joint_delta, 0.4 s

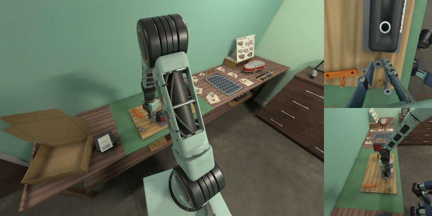R joints -12 33 -6 113 6 34 58, 479 56 70, 0 0 -100, -83 -56 0, 27. Torso joints 245. Base. Camera -4 114 698, 65 -18 -74, -27 -96 0

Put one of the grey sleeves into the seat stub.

R500500500500500500500483 B500500500
